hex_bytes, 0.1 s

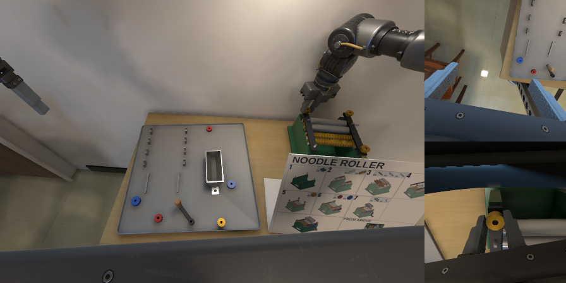R 379 520 505, 0 100 0, 99 0 12, 26. L -420 273 277, 0 100 0, 99 0 -12, 110. Base. Head -3 56. Camera 669, 0 83 56, 100 0 0

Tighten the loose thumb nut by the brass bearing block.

800800800800802A33E30800800800800800800000800800800800800
